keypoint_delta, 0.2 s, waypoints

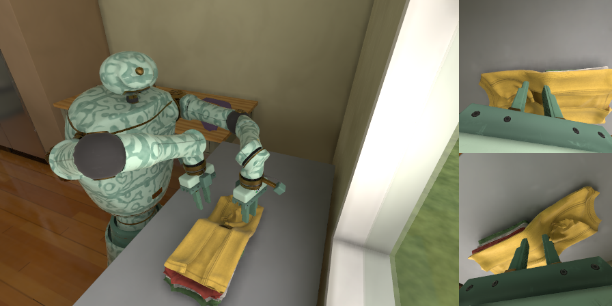R -82 583 628, 15 98 -10, 63 -1 78, 28. L 63 583 572, 0 100 -4, -64 -3 -77, 28. Base. Camera 710, 0 53 85, 100 0 0

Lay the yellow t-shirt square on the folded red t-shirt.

R507498519492499500502499491 L511499518491498500500500491 B500500500
